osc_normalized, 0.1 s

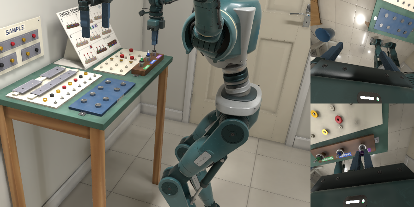R 392 -262 958, 0 -1 -100, -3 -100 1, 11. L 333 464 1205, 0 0 -100, 0 -100 0, 110. Base. Camera -126 1332 1466, 26 -85 -45, -95 -32 5

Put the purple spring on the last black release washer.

[0.000, -0.001, -0.031, 0.000, 0.000, 0.000, 0.84, 0.000, 0.000, 0.000, 0.000, 0.000, 0.000, -1.00, 0.000, 0.000, 0.000]
